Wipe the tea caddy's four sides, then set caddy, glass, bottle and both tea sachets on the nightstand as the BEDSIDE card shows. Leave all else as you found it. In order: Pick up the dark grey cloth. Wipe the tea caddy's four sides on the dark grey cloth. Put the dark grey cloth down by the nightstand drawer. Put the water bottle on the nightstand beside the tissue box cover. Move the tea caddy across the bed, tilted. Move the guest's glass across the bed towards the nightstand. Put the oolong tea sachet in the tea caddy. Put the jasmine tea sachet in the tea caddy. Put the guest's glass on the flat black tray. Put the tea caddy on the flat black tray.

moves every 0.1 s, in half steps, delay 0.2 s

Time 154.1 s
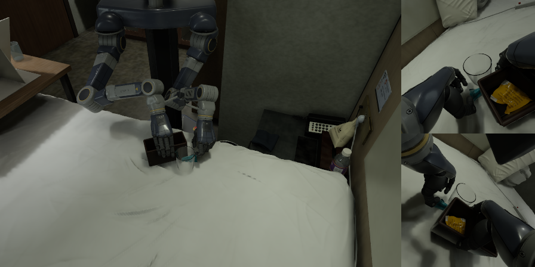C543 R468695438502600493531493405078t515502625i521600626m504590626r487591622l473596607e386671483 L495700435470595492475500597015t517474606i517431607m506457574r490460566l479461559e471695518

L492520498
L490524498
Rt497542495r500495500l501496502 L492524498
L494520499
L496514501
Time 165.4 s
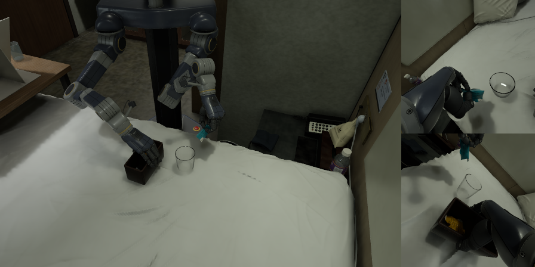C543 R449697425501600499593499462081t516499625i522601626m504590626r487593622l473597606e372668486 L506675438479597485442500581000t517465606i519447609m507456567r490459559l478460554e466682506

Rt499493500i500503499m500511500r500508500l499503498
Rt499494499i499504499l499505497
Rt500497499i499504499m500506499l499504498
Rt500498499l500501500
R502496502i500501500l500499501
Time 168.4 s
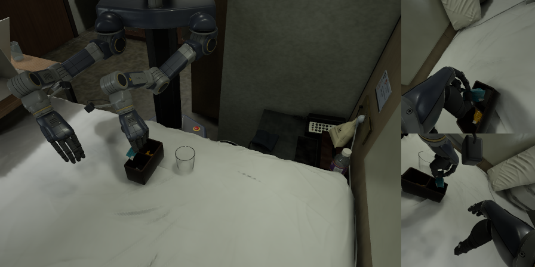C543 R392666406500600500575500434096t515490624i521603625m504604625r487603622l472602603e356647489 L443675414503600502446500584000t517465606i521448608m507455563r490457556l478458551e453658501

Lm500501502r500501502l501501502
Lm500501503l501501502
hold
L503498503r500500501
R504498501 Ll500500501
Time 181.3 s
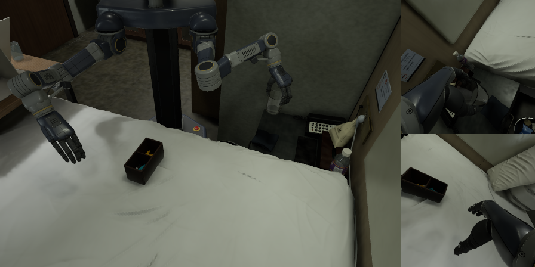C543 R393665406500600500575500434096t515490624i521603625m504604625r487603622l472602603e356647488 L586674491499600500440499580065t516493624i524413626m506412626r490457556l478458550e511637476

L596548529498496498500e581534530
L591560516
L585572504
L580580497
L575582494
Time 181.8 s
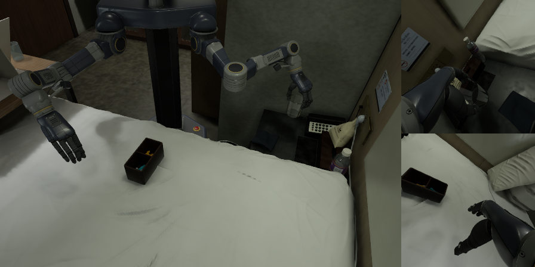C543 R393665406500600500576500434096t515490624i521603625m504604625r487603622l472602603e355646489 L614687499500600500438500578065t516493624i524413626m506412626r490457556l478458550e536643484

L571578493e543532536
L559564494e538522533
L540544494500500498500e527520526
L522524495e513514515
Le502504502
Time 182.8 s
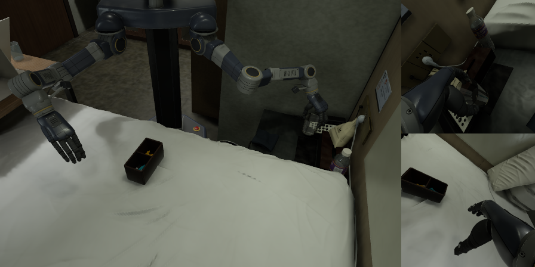C543 R393665406500600500575500434096t515490624i521603625m504604625r487603622l472602603e356647489 L637712498500600500438500578065t516493624i524413626m506412626r490457556l478458550e552654496

L496496501
hold
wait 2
L502510500
L507526497
L511546496
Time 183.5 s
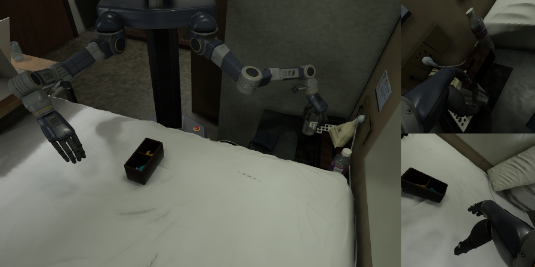C543 R393665406500600500575500434096t515490624i521603625m504604625r487603622l472602603e356646489 L637712498500600500438500578065t516493624i524413626m506412626r490457556l478458550e552654495

L513558497
L511554496
L509542498e507514514
L502532500
L500524502
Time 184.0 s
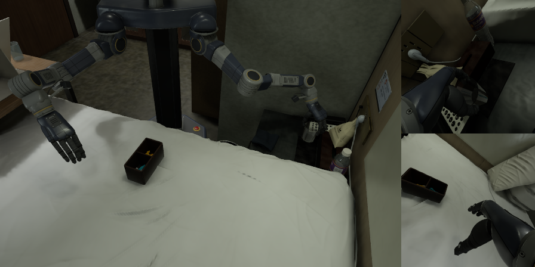C543 R393665406500600500575500434096t515490624i521603625m504604625r487603622l472602603e356647489 L640725496500600500438500578065t516493624i524413626m506412626r490457556l478458550e554660500

L498516500
L498510502
hold
L500498502
hold
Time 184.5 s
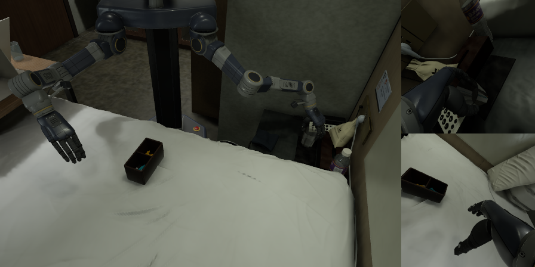C543 R393665406500600500575500434096t515490624i521603625m504604625r487603622l472602603e356646489 L640732496500600500438500578065t516493624i524413626m506412626r490457556l478458550e555662502

Lt502476497
L500500502t501482499i499508500m500509499
Lt500494500i500503500m500503500
Lt500501500i500499500m500499500
Lt500502500i500498500m500498500
Lt500503500i500497500m500497500
Lt500504500i500496500m500496500
Lt499510500i500490500m500491500r500502504l500502504
Lt499508500i500492500m500493500l500501503
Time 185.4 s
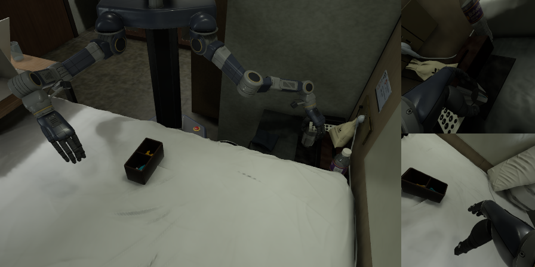C543 R393665406500600500575500434096t515490624i521603625m504604625r487603622l472602603e356646489 L640732496500600500438500578070t516495624i524411626m506410626r490457556l478458550e555662502

Lr500502507l501502506
Lr500500504l501501502
L498496500r500500504l500500502
L498486500r500500502l500500502
L498472502r500500502l500500503
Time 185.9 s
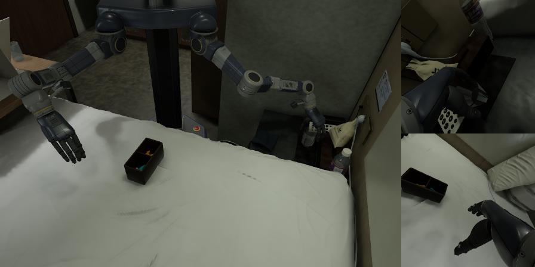C543 R393665406500600500575500434096t515490624i521603625m504604625r487603622l472602603e356646489 L640732496500600500438500578088t515505624i524402626m506402626r490459562l479460556e555662502

L500452502r500500502l500500502
L496436501l501500501e498470483
L481422502r500501501l501500501e486460470
L465414503
L448408503
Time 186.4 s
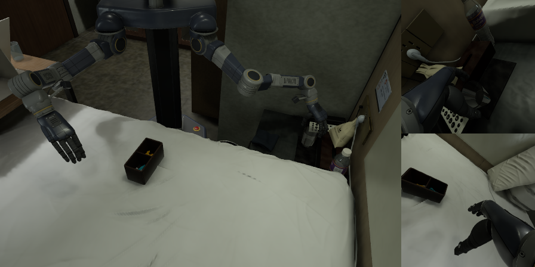C543 R393665406500600500575500434096t515490624i521603625m504604625r487603622l472602603e356646489 L640722496500600500438500578088t515505624i524402626m506402626r490459565l478460559e554658499

L434406504
L425404504e450458456
L423402504e449454460
L421404503e447454464
L418410499502498502500
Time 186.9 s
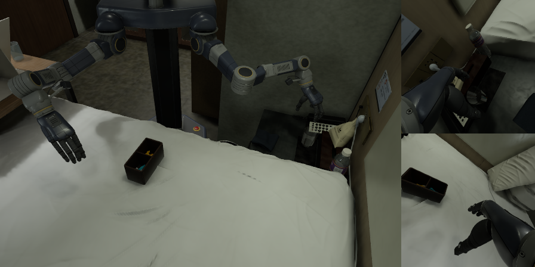C543 R393665406500600500575500434096t515490624i521603625m504604625r487603622l472602603e356646489 L625698497501600500437501578088t515505624i524402626m506402626r490460566l479460559e543648488

L413424487502496502500
L408438474500494502500
L400454462500492502500e394488471
L394466452502488502500e372498476
L393472448502488502500e365506489
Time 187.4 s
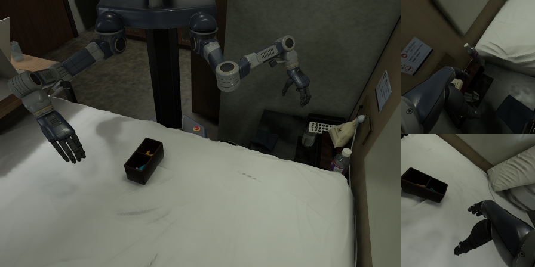C543 R393665406500600500575500434096t515490624i521603625m504604625r487603622l472602603e356646489 L602676494501600500435501576088t515505624i524402626m506402626r490460566l479460559e525640479

L393472446500488502500e363514501
L393472448500488500500e361518517
L393474448500488500500e368526531
L395470446500488500500e376524542
L395476448502488502500e386526551
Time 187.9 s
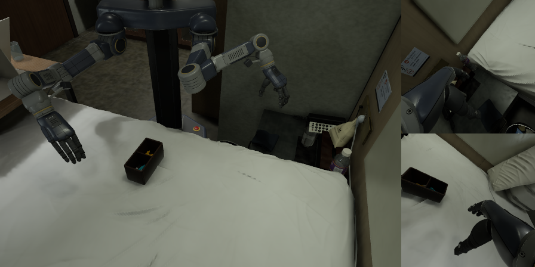C543 R393666406500600501575500434096t515490624i521603625m504604625r487603622l472602603e356647489 L573668481500600500427500568088t515505624i524402626m506402626r490460566l479460559e489642478

L393480448500488502500
L392486450500488502500
L392498452500490502500
L391508454500490502500
L391514454500492502500e449540567
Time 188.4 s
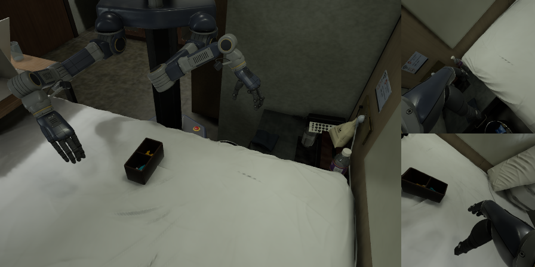C543 R392666406500600500576500434096t515490624i521603625m504604625r487603622l472602603e355646489 L543662466500600500420501559088t515505624i524402626m506402626r490460566l479460559e459650493

L391516456500492502500e458532562
L389516455500492500500e467526556
L389518455500492500500e475520548
L391518456500490502500e482512535
L391516456500490502500e487504524
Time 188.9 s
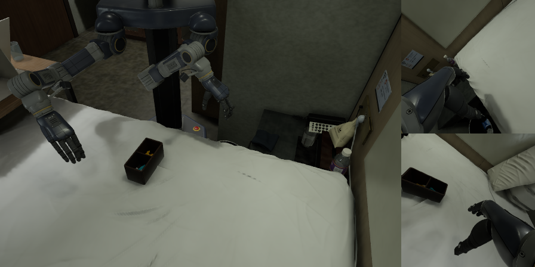C543 R392665406500600500576500434096t515490624i521603625m504604625r487603622l472602603e356646489 L512665454501600500415501553088t515505624i524402626m506402626r490460566l479460559e446660511

L391516456500492502500e488496516
L391516456500492502500e492488507
L391516456500492502500e494482499
L391516456500492502500e496474491
L395516457500492502500e500470484
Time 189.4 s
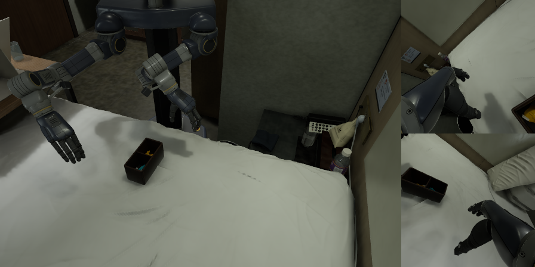C543 R392665406500600500575500434096t515490624i521603625m504604625r487603622l472602603e356646489 L482670442501600500411501545088t515505624i524402626m506402626r490460566l479460559e442661518

L404514461498492502500e501462476
L429510470e505470477
L455506482500498502500
L479502491
hold
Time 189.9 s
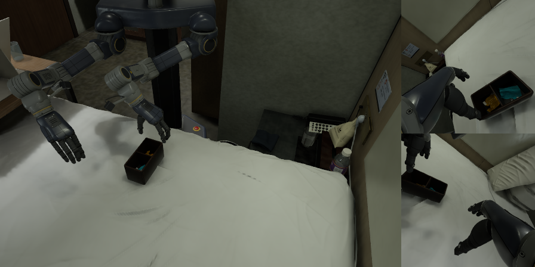C543 R392665406500600500576500434096t515490624i521603625m504604625r487603622l472602603e355646489 L455675431501600500408501539088t515505624i524402626m506402626r490460566l479460559e442653514

hold
L503498503500500502500
L502500500t500505500i500495500m500495500
L495510493t500505499
L487522483i500496499
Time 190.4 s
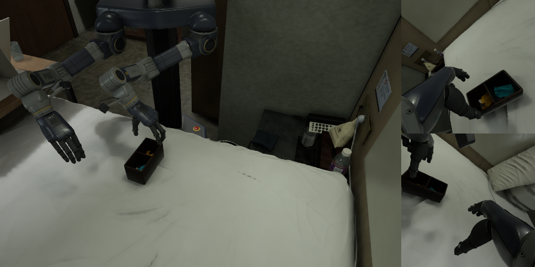C543 R392665406500600500576500434096t515490624i521603625m504604625r487603622l472602603e355646489 L452675430500600500408500538088t515505624i524402626m506402626r490460566l479460559e442652513

L482536471
L477546464
L482548471m500499500
L489544485
L497542495
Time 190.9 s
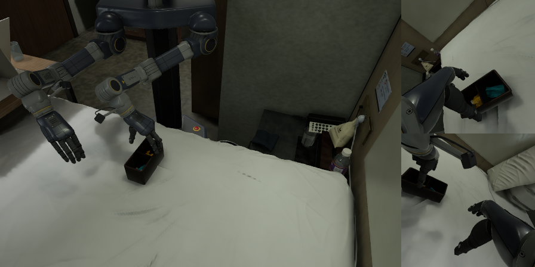C543 R392666406500600500575500434096t515490624i521603625m504604625r487603622l472602603e355646489 L447683424500600500408500538096t515509624i524396625m506397626r490460566l479460559e445651508

L500538500
L502530502
L502520502
L502508502
hold
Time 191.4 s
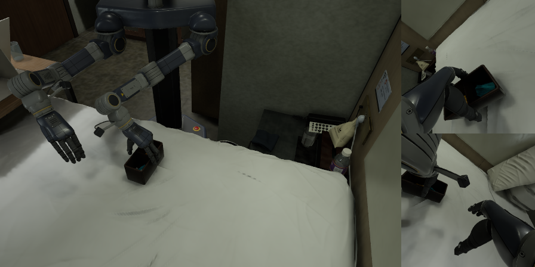C543 R392665406500600500575500434096t515490624i521603625m504604625r487603622l472602603e355646489 L446694422500600500408500538096t515510623i524396625m506396626r490460566l479460559e448654506

hold
hold
hold
L503498503
L505500503
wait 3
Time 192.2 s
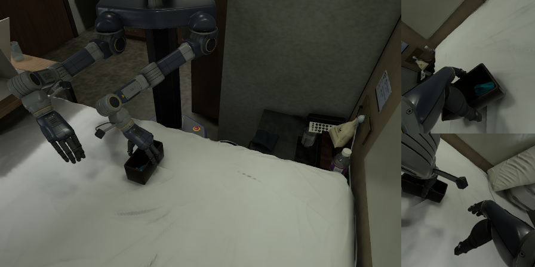C543 R392665406500600500575500434096t515490624i521603625m504604625r487603622l472602603e355646489 L446695422500600500408500538096t515510623i524396625m506396626r490460566l479460559e448655506

Lt500488501i500511501m500507500
Lt500486501i500515501m500511500
Lm500511499
Lt500496500i500496500m500504500
Lt500501500m500505500
Lt501484500i499508500m500507500r500500499l500500499
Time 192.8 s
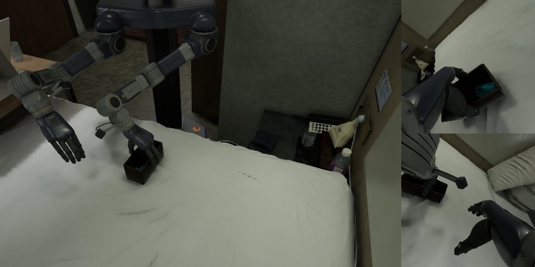C543 R392666406500600500576500434096t515490624i521603625m504604625r487603622l472602603e355646489 L446695422500600500408500538076t515498624i524408625m506407625r490460566l479460559e448655506

Lt502468497i499520500m500515498r500500497l500500497
Lt503455492i498526499m499521497
Lt502457492i499521499r500500497
Lt502462494i499520499m499519497r500500497l501499498
L502490502t501467496i499517500m500517498l501499498
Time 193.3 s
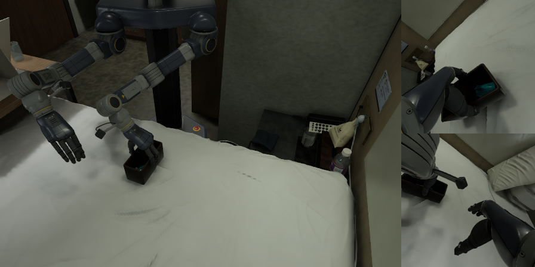C543 R392666406500600500575500434096t515490624i521603625m504604625r487603622l472602603e355646489 L446695422500600500408500538072t515495625i524409626m506408625r490460563l479460557e448655506

L502478502t501472497i499515500m500513499r500500497l501499498
L502458502t501478498i499512500m500511499r500500497l500500498
L502436502t500481499i499510500m500509499l500500498e495464493
L509424506t500483499i499509500m500508499r500499497l500500498e492462498
L522428513t500485500i500508501m500507500l500499498
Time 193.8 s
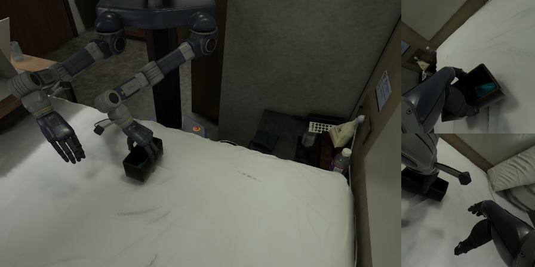C543 R392666406500600500575500434096t515490624i521603625m504604625r487603622l472602603e355646489 L446689422500600500408500538072t515496624i524408625m506408625r490460559l479459553e447654506

L544444522t500487500i500507501
L572464534500498500500r499499499
L591480544t501481499i499509500m500510499r499498499e486538534
L602488549t501474498i499513500m500513499
L607492552t501473498
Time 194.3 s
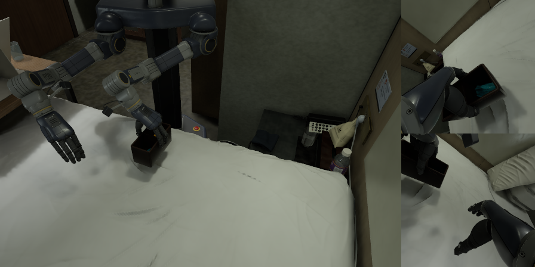C543 R392666406500600500575500434096t515490624i521603625m504604625r487603622l472602603e355646489 L458675427500600500407500538073t515497624i524408626m506408625r490459556l478458551e444651509

L609494553t501475498i499512500
L609494553t501477499i499511500m499511499e506530510
L609494553t501479499i499510500e507522504
L609494553t501481499m500510499e511518496
L609494553t501482499i500509500m500509499e515514487
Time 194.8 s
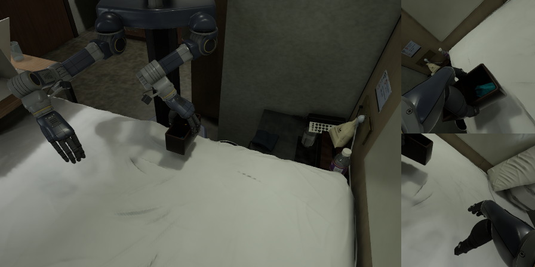C543 R393665406500600500576500434096t515490624i521603625m504604625r487603622l472602603e356646489 L487673440499600500407499538073t515496624i524409625m506408625r490458556l478458551e444662515

L607494552t501483500e516508481
L607494552t501484500i500508501m500508500e521502472
L607494552t501485500i499507501m500507500e524498464
L609494553e530494457
L608494550t501481499i499509500m500509499e537488451
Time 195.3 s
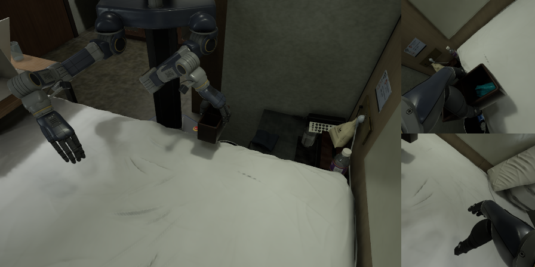C543 R392666406500600500575500434096t515490624i521603625m504604625r487603622l472602603e355646489 L516672454500600500407500538073t515497624i524408625m507408625r490458556l478458551e448665511

L608496548t501477499i499511500m500511499e545484446
L609502544t501476499i499512500m500512499e554484442
L610510538t501478499i500511500m499511499e562486442
L612520531t501479499i500510500m499510499e572490444
L611526524t501480499e581494450
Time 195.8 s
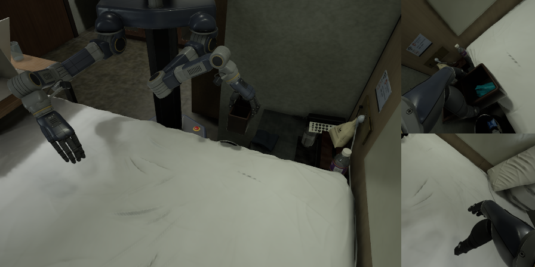C543 R392666406500600500575500434096t515490624i521603625m504604625r487603622l472602603e355646489 L546672466500600500407499538073t515496624i524409625m507408625r490458556l478458551e458661497

L612530520t500481499m500509499e587498456
L612532520t500482500i499509501e590500462
L613532519498498498500t500483500m500508499e595500470
L613530519i499508501e597500478
L609534516t501480499i500510500m500510499e595502486
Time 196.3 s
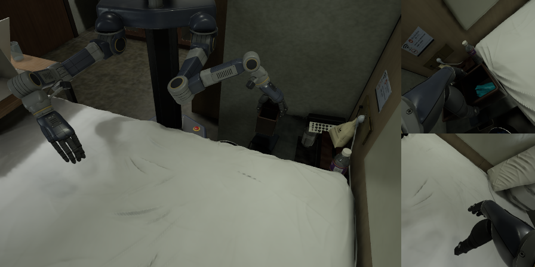C543 R393666406500600500575500434096t515490624i521603625m504604625r487603622l472602603e355647489 L577680472499600500407499538073t515496624i524408625m506408625r490458556l478458551e481659483

L606540511500498500500t501475498i500512500m500512499e592504493
L598550501t501473498i499513500m500513499e584512502
L590562489t501474498e572520510
L582572481t501476499i499512501m499512499e562524516
L573574475t501478499i499511501m499511499e556520516
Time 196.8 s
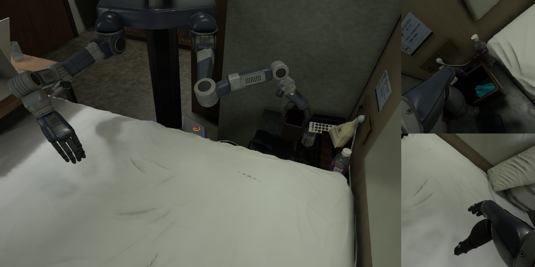C543 R393665406500600500575500434096t515490624i521603625m504604625r487603622l472602603e355647489 L606692474499600501407499536072t515496624i524409625m507408625r490458556l478458551e507659480

L558564478t501479499
L539544482t501477499
L521522488t502474498i500513500m500513499
L506508493
Lt502473498
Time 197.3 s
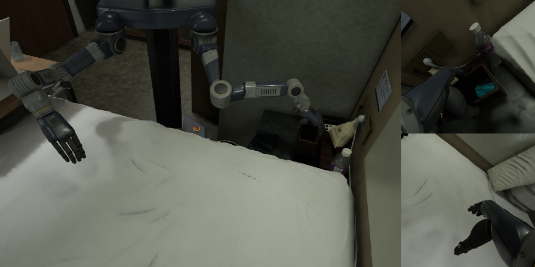C543 R393665406500600500576500434096t515490624i521603625m504604625r487603622l472602603e355647489 L622708469499600501407499536073t515496624i523408626m506408625r490458556l478458551e522663483

Lt501474498i499513500
hold
Lt501476498i499512500m500512499
hold
L496496499t501477499i499511500m500511499
Lt501479499
Lt501481499i499510500m499509499
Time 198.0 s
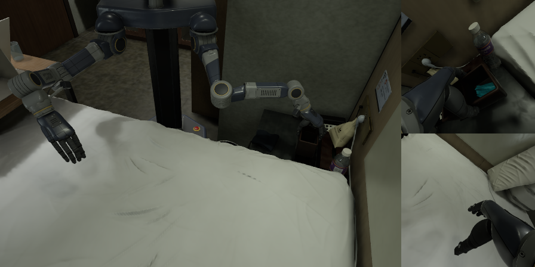C543 R393665406500600500575500434096t515490624i521603625m504604625r487603622l472602603e355646489 L623709468500600500407500536072t515496624i524409625m507408625r490458556l478458551e523664484

Li500509500
Lt501482500
L500500502t501484500i500508501m500508500
L504514501t501485500m500507500
L509534498t501484500
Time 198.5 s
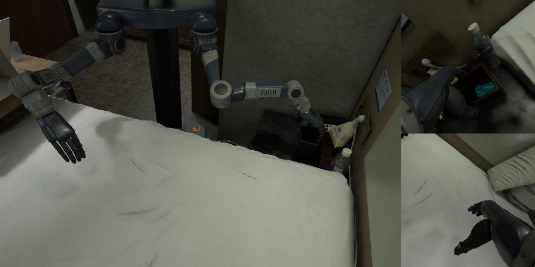C543 R393665406500600500575500434096t515490624i521603625m504604625r487603622l472602603e355646489 L622709468500600500407500536073t515496624i524408625m506408625r490458556l478458551e522664484

L511556496t501479499i499511500m500510499
L513570495t501475498i499513500m500512498
L511570498t501474498m500513498e511524517
L506562501t501475499m500512499e507520514
L502550502t501477499i499511500m500511499e506518511
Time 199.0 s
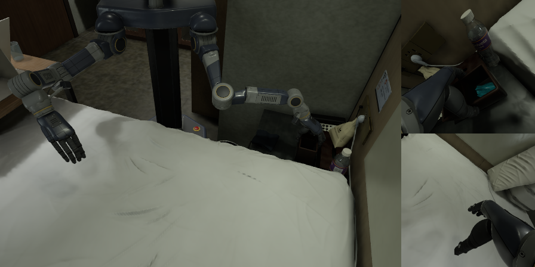C543 R393665406500600500575500434096t515490624i521603625m504604625r487603622l472602603e355646489 L625721467500600500407499536073t515496624i524409625m506408625r490458556l478458551e525669487

L502538502t501479499i499510500m500510499
L500524502
L498514502t501480499
Lt501481499m499509499
Li500509501
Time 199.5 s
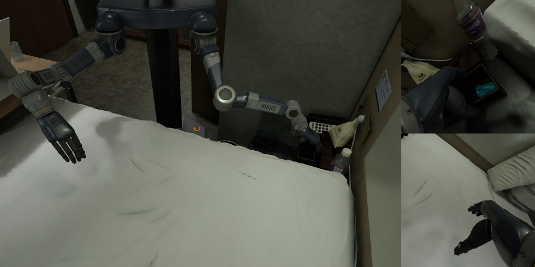C543 R393665406500600500575500434096t515490624i521603625m504604625r487603622l472602603e355646489 L626734467500600500407500536073t515496624i524409625m507408625r490458556l478458551e527673490

Lt501482500
L500498502t501483500m500508500
Lt501482499m500509499
Lt501477499i499511500m500511499
Lt500488500i500506500m500505500
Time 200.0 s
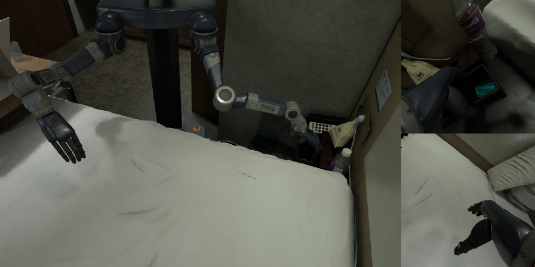C543 R393665406500600500575500434096t515490624i521603625m504604625r487603622l472602603e355646489 L626735467500600500407500536075t515498624i524407626m506407625r490458556l478458551e526674490

Lt500501500i500500501m499500500
Lt500502500i500498500m500498500
Lt500503500i500497500m500497500
Lt500503500i500496500m500496500
Lt500507500i500494500m500495500r500501502l500501501
Li500497500r500503503l500502504
Lt500503500r500502506l500501503
Lr500501504l501501505
Lr500500503
L500494500r500500502l501501504
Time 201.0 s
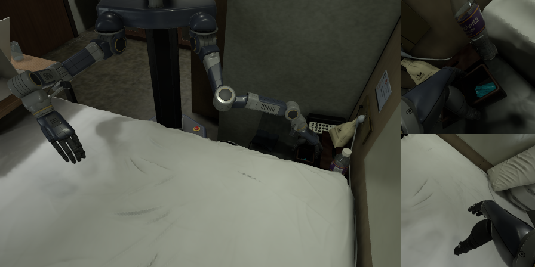C543 R393665406500600500575500434096t515490624i521603625m504604625r487603622l472602603e355646489 L626735467500600500407500536089t515506624i524402626m506402625r490460560l478460554e527674490

L500484500m500498500r500500502l500500502
L500468502r500500502l500500502
L500452502m500499500r500500502
L496440501r500500502
L493432505500502500500m500501500e492472482
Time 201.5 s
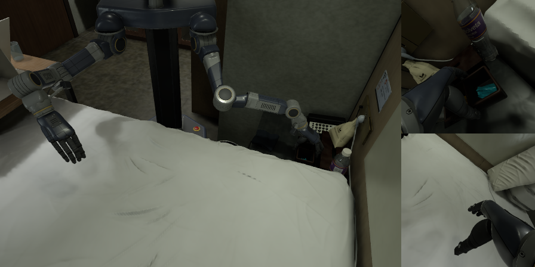C543 R393665406500600500575500434096t515490624i521603625m504604625r487603622l472602603e355646489 L626732467500600500407500536089t515505624i524402626m506401625r490460564l478461559e526673489

L481428514500504500500e482472480
L462424524500508500500e469478481
L448420534500512500500e461482481
L436416541500516502500e459482483
L429416546500518502500e461478483
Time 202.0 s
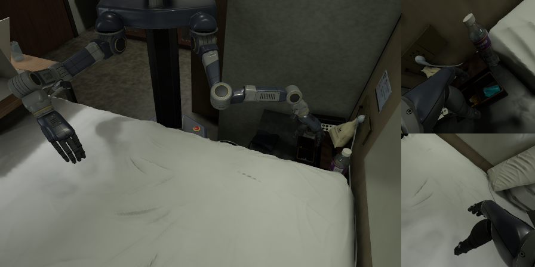C543 R393665406500600500575500434096t515490624i521603625m504604625r487603622l472602603e355646489 L621713469500600500408500539088t515505624i524402626m506401625r490460566l479461560e521667485

L426414547500518502500e465474484
L427418545502516502500e472470486
L431422544502516502500
L443434537500514502500
L461454526500510502500
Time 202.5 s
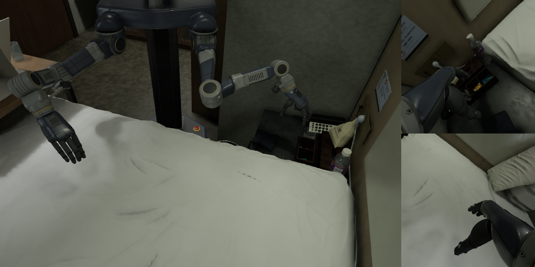C543 R393665406500600500576500434096t515490624i521603625m504604625r487603622l472602603e355646489 L603691481501600500415501553088t515505624i524402626m506401625r490460566l479461560e511660480

L478474516502506500500
L492490508
L499496504
L500498502500500502500
hold
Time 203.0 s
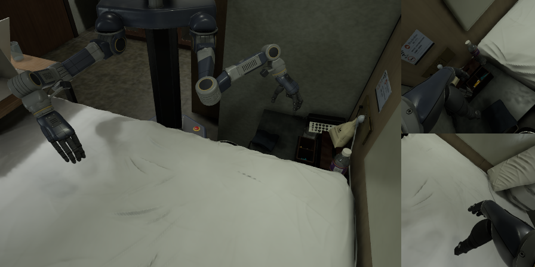C543 R393665406500600500575500434096t515490624i521603625m504604625r487603622l472602603e356646489 L593680487501600500419501559088t515505624i524402626m506401625r490460566l479461560e509657479

hold
L502500502
hold
hold
hold
hold
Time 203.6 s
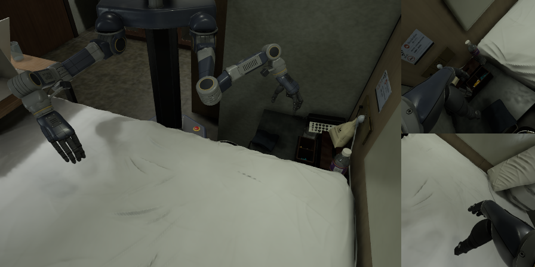C543 R393665406500600500575500434096t515490624i521603625m504604625r487603622l472602603e355646489 L594680487500600500419500559088t515505624i524402626m506401625r490460566l479461560e509656479

hold
hold
hold
hold
hold
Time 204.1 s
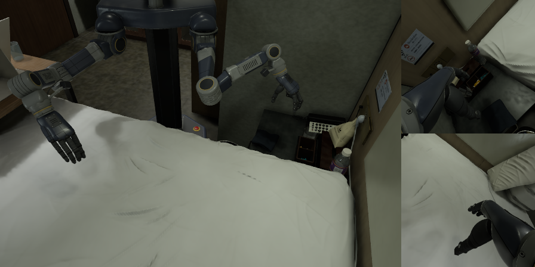C543 R393665406500600500575500434096t515490624i521603625m504604625r487603622l472602603e355646489 L594680487500600500419500559088t515505624i524402626m506401625r490460566l479461560e509656479

hold
hold
hold
hold
hold
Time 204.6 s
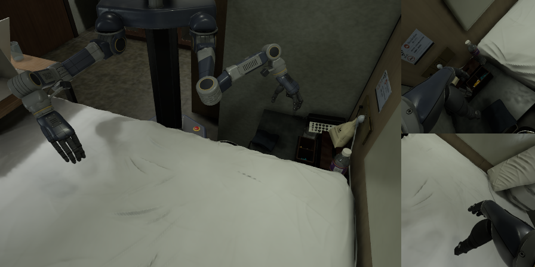C543 R393665406500600500575500434096t515490624i521603625m504604625r487603622l472602603e355646489 L594680487500600500419500559088t515505624i524402626m506401625r490460566l479461560e509656479

done
